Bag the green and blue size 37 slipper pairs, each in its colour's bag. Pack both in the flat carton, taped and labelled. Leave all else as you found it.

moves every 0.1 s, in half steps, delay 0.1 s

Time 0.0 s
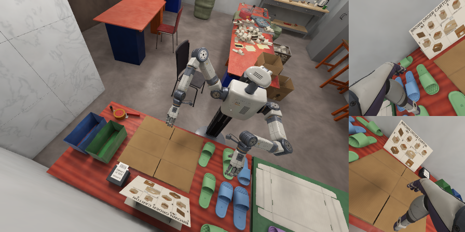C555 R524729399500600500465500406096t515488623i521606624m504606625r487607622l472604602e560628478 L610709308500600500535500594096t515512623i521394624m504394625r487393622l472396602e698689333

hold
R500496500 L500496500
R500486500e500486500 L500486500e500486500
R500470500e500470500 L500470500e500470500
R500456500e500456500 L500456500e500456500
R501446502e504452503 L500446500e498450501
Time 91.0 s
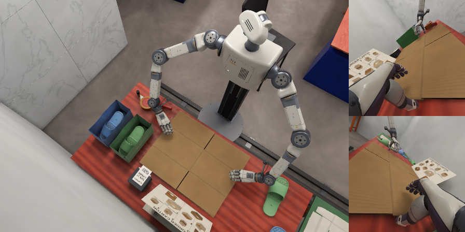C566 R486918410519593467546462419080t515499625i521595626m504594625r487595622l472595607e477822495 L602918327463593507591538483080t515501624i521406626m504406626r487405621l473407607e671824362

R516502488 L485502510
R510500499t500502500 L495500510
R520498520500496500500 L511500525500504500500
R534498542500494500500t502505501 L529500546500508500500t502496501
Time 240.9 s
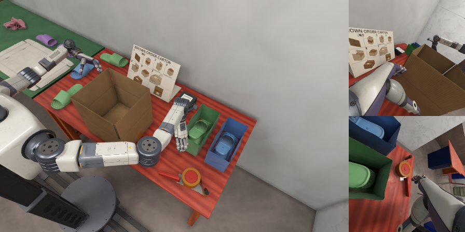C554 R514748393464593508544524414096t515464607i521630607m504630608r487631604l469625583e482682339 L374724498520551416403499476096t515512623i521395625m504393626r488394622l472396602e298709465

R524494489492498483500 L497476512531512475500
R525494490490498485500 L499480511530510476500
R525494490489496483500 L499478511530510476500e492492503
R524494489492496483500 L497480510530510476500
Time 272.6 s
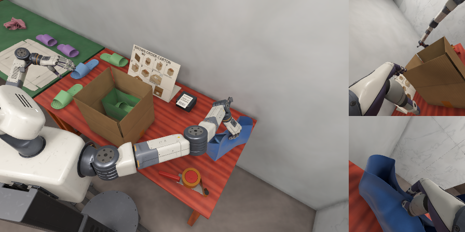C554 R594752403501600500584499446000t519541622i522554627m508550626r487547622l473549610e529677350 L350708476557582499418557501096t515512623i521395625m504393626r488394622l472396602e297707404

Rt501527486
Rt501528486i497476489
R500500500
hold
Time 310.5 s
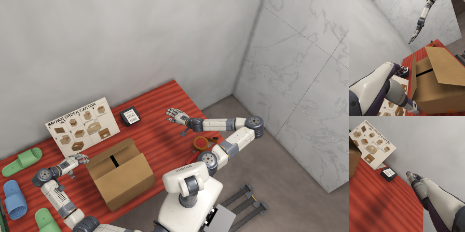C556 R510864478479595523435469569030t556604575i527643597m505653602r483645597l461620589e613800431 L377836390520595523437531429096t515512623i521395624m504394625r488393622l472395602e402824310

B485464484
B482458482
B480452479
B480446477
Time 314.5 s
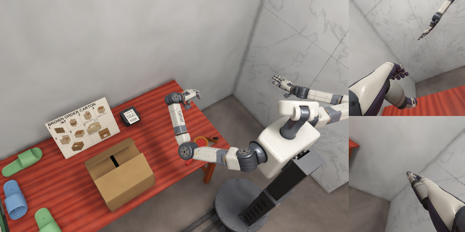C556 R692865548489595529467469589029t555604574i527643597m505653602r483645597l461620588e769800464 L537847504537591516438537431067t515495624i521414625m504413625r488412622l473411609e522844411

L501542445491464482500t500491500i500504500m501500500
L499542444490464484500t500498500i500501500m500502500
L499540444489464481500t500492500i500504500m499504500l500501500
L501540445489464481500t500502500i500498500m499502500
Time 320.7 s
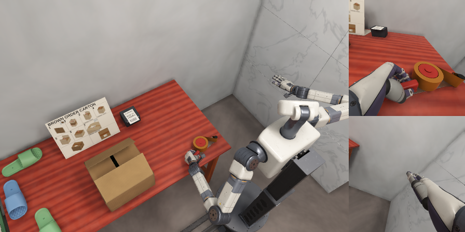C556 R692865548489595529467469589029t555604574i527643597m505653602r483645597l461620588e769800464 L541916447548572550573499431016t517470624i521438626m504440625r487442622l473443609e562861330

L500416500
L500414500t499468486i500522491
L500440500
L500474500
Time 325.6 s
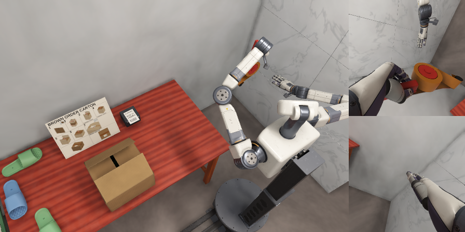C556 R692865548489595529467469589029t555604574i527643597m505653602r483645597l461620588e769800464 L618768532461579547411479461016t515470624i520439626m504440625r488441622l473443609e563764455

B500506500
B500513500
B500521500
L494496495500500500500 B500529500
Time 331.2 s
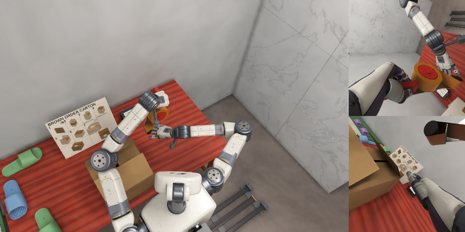C556 R476855439478597505412478541029t555604574i527643597m505653602r482645597l461620588e589807431 L477768445460579546411478460016t515470624i520439626m503440625r488441621l472443609e424764368

R401496439510482512500e411524540
R401500438511486510500e401526538
R401502438512490508500e395532532
R401506438510494507500e387540524
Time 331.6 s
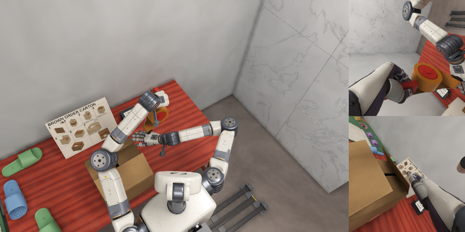C556 R456855428471595509410469530029t555604574i527643597m505653602r482645597l461620588e570812438 L477768445460579546411478460016t515470624i520439626m503440625r488441621l472443609e424764368

R401506438510498507500e382540517
R402506436508500506500e377540508 L503506499
R403506439506502505500e377536499 L513542502501500503500e491500496
R402508440503504504500e376532490 L526584506501498507500t497468486m501507497r500504499l501503499e488494492
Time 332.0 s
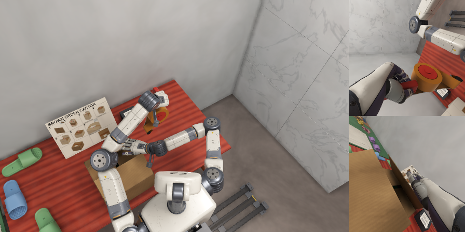C556 R436856416467593514410464526029t555604574i527643597m505653602r482645597l461620588e546820440 L477769445460579546411478460016t514470624i520439626m503440625r488441621l472443609e423764368

R399506443500504504500e377528482 L531610509499496511500e494486490
R398504445e385524474 L532614512500496509500e506480492
R399500447496502507500e393522469 L532618512500498509500e514488498
R407504449496500509500e408522465 L531616509500498509500e521508512
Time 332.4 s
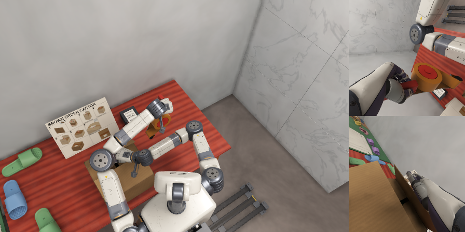C556 R416858405465593515412462528029t555604574i527643597m505653602r482645597l461620588e522825436 L483790447453576545414472458016t515470624i520439626m503440625r487441622l472443609e424761366

R442526464e447530472 L531614509500498509500e524526523
R481556479498500504500e486542479 L530614508497498510500e527534527
R506574487e508550484 L520618505496498512500e521552530
R512574488e512548484 L508618502495498515500e509580536
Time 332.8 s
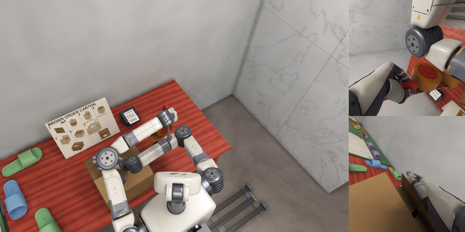C556 R406864398462592513413460529029t555604574i527643597m505653602r482645597l461620588e516832431 L488813449447573543417466457016t515470624i519439626m503440625r487441622l472443609e428768371

R512570486e512544484 L491616496492498516500e499594533
R511570483i500499500e511544483 L479616489489500517500e495600529
R511570479i500499500e511542483 L471614486488500519500e496602521
R512568481i500499501 L474606485488500519500e501598516
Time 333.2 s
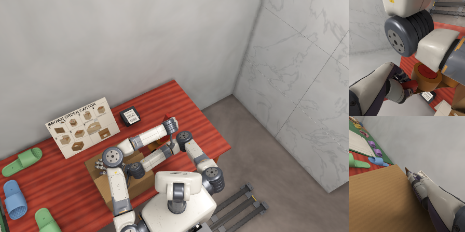C556 R408878395461591513414459529029t554605574i527644595m505653602r482645597l461620588e518840427 L486837448439569539421454459016t515470624i519439626m503440625r487441622l472443609e428788377

R509556487t502499501 L485568490492500512500
R506548492i500500501 L496526496
R504544497i500498503
R500544500t502499501i500497504l499502496
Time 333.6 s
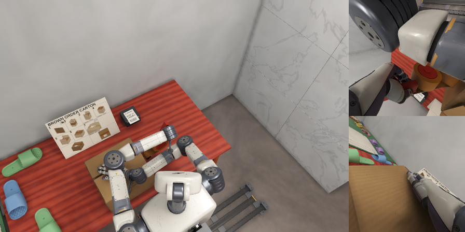C556 R409888393460591513414458529030t555605574i527646594m505653602r482645597l461621588e520846424 L483849446435567536425447461016t515470624i519439626m503440625r488441622l472443609e428796378

R499544502l499502496 L500498500499500502500
R501542503t503498501l499502496
R502532501t501499502i499498502l499502496 L500498500
Rt503498502m499499501l499502496
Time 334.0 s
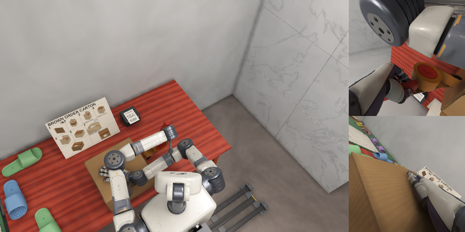C556 R409894393460591513414458529030t555605574i528644596m505654600r482646596l461622586e521850422 L483849446434567535425447461016t515470624i519439626m503440625r488441622l472443609e428796378

Rm499498503l499501496
Rt503498501i499497504r500498502
Rl499499499
Rt503498501i499496504r500497503
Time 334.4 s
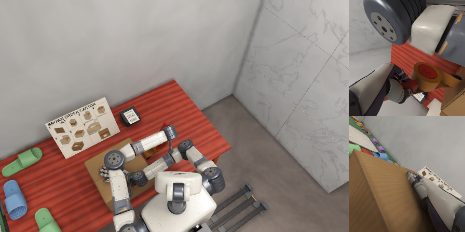C556 R409895393459590513414457529031t555604574i527645595m504655600r482646596l460623583e521850422 L483849446434567535425447461016t515470624i519439626m503440625r487441622l472443609e428796378

Ri499496504l500499502 L496498500499500502500
Ri499496504m500496504r500497504l501499503 L486502497495500511500e506508501
Rl501499503e493494505 L472506493488500521500e513518504
Ri499496505r500497504 L466508492484500528500e516514504
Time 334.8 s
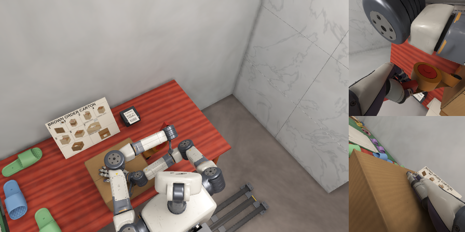C556 R409895393459590513415457529031t555604575i527644596m504655600r482646596l460623585e521851423 L481849446432564534427443462016t515470624i519439626m503440625r488441622l472444609e429798378

Rm499496505r500496504l501500500 L466504492484500528500i501521491l501500500e519508507
L477504493489500521500e516508504
Rt502499500i498496505m499496505r500496504 Lt494468486r500502499e508504502
Ri498496504 Lt491467485i499520492
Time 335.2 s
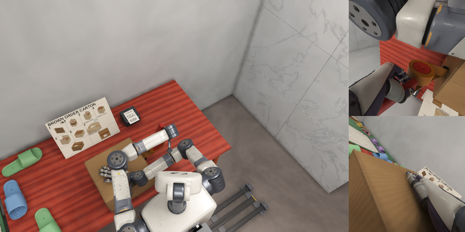C556 R409895393459590513415457529031t556603575i527644596m504654601r482645596l461623585e521850423 L476850445423557530436430467016t519470624i522437625m504441624r488445620l473445608e431800379

Rt501500500l499500500
hold
Rr500496504 L496502500496500504500i499522492
Rm500496505 L496502503
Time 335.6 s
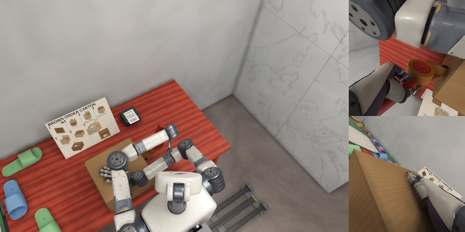C556 R409894393459590513414457528030t557604574i526644596m504654601r482645597l460623585e521849422 L476850444423557530436431467016t519470624i521436625m504441625r488446620l473444609e431800379

Rt501499501m500495505r500496505 L498502504t490468486
Rm500496505
Rm500495505 L497498501
Ri499496505 L498494499497500505500t489468486i500523492r500501500
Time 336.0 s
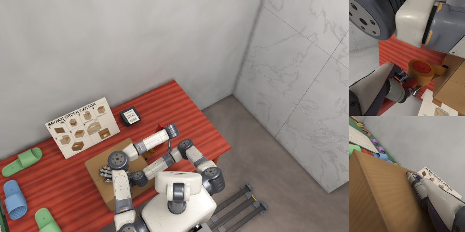C556 R409894393459590513415457528030t557604574i526644596m504654601r482645597l460623585e521850422 L477850445423557529436430468016t518470624i520436625m503440625r488446620l473444609e432800379

Rt500499501r501496505 L498490499
L498488499496500507500
Ri500496505r501496504 L496486500i501524491r500502499
Rt500500501i500496504m500495505r501497504 L496482500
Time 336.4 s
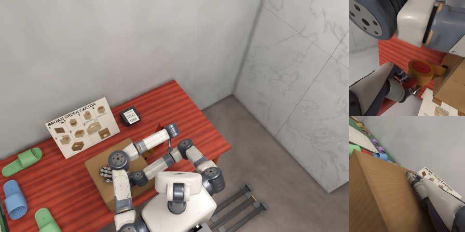C556 R409894393459590513415456528030t556604574i526644597m504654601r482645598l460623585e521850422 L477849445422556529437429469016t518469625i518436626m503440625r488446620l473444609e433799379

Ri500495505 L496480500497500505500
Ri499494506m500495505 L496478498
Ri499496504r500496504 L496478498496500504500
Rm500495506r501492507 L496476500496498504500
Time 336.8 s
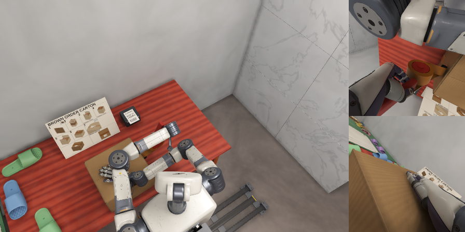C556 R409894393459590513415456529030t556604574i527643597m504653602r482645598l460623585e521850422 L477844445422555529437428470016t518469625i518436625m503440625r487446620l473444609e433797379

Rt499500501r501493506 L496478500
Rr500497503 L496478498497498505500
Rr500497503 L496482498
Rt500499500 L496488500497500505500
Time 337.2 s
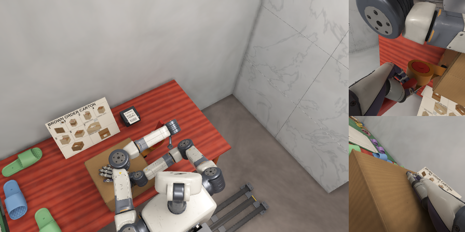C556 R409894393459590513415456528030t556604575i527643597m504653602r482645598l460623585e521850422 L477841445422555528438428470016t518469625i518436625m503440625r487446620l473444609e434795379

L494488499503500499500
Rt499500500i500496504 L491478496509500487500
Rt501500501r501496504 L488466492517498475500e443492485
Rt502499500m500495505 L488462492520498470500e435486479
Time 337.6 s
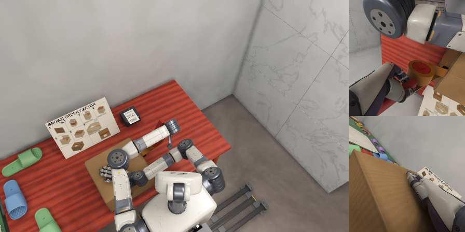C556 R409894393459590513414457528030t556604574i527643597m504654602r482645597l460623585e521849422 L476838445425559531434433467016t514469625i519437625m503439625r487443621l473444609e428794378

Rt498500501 L486460488522500469500t495469486i501520492r502507497e426474470
Rt498500501r501496505 L473462482520500468500e414480462
Rt492502501 L461460474520500468500e403492452
Rt498501501 L455462469520500468500t496468486i501519493l499501500
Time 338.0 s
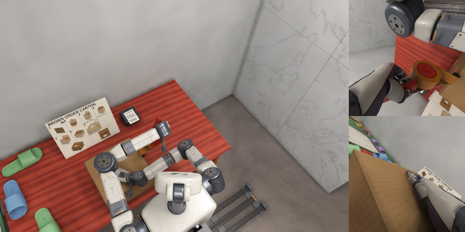C556 R409894393459590513415456529030t556604574i527643597m504653602r483645597l460623585e521849422 L473831442439569540421455458017t512470624i520439625m503439626r488441621l473443609e411791371

Rr500496504 L456464467520500468500
Rt501499501 L457464470520500468500t497468486i500517494
Rt502499501 L452468467520500468500i498514495m501507497r500507497e418550437
L442478460520500468500t499466485i498512495e415558424
